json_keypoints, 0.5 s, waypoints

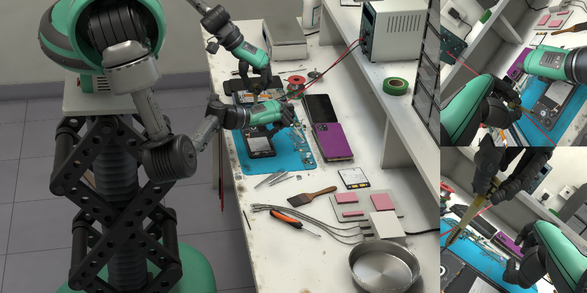R 428 51 816, 61 12 -79, 77 16 62, 16, tips 17 25 106, 17 68 107, 6 44 74, -10 41 66, -21 39 60. L 361 139 891, 5 4 -100, -92 38 -3, 6, tips 15 -36 124, 24 -56 125, 6 -58 125, -10 -42 60, -21 -40 54. Base. Camera 75 -1509 1888, 9 81 -58, 99 -12 -1
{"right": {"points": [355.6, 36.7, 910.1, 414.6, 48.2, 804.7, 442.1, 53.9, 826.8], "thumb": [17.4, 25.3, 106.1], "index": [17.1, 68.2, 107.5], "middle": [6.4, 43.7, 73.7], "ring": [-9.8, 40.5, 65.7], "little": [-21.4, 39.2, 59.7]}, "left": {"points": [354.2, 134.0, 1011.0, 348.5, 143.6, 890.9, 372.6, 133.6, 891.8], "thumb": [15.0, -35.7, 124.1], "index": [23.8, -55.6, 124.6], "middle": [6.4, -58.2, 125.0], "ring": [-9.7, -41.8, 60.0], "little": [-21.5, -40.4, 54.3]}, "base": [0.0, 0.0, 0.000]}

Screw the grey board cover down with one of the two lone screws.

{"right": {"points": [355.9, 36.5, 910.0, 415.0, 48.0, 804.7, 442.4, 53.7, 826.7], "thumb": [17.4, 24.8, 106.7], "index": [17.3, 68.3, 107.9], "middle": [6.4, 43.7, 73.8], "ring": [-9.8, 40.6, 65.9], "little": [-21.3, 39.4, 59.5]}, "left": {"points": [355.0, 142.2, 1009.9, 357.9, 149.7, 889.8, 365.1, 131.1, 890.5], "thumb": [17.0, -38.8, 123.1], "index": [22.8, -54.6, 124.6], "middle": [6.4, -56.9, 124.6], "ring": [-9.8, -41.8, 59.5], "little": [-21.2, -40.5, 54.3]}, "base": [-0.2, 0.0, 0.000]}
